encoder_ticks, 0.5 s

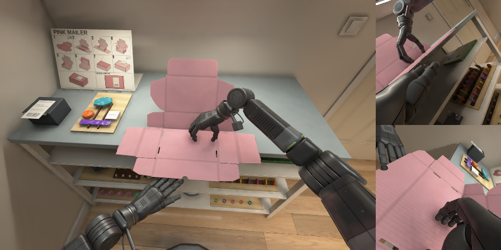R joints 58 21 -54 73 82 -76 -52, 516 -47 877, 0 0 -100, 3 100 0, 55, tips 16 12 124, 21 82 125, 4 83 125, -13 85 122, -27 87 109. L joints -18 38 -29 123 22 -21 -1, 300 93 775, 34 -31 -89, -66 59 -46, 29, tips 56 -104 74, 27 -143 97, 4 -153 102, -17 -145 97, -40 -121 88. Torso joints 316. Base. Head 2 45. Camera 83 3 1409, 69 3 -72, 4 -100 0
2706,2288,1437,2874,2980,1189,1462,55,16,12,124,21,82,125,4,83,125,-13,85,122,-27,87,109,1839,2483,1717,3449,2294,1810,2031,29,56,-104,74,27,-143,97,4,-153,102,-17,-145,97,-40,-121,88,316,0,0,2048,2072,2560

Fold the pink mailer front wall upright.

2695,2285,1434,2863,2974,1199,1450,62,14,9,124,21,86,125,4,84,125,-13,85,122,-27,87,109,1846,2491,1755,3552,2302,1679,2062,29,55,-104,75,26,-143,97,4,-153,103,-17,-144,98,-40,-122,86,316,0,0,2048,2070,2559
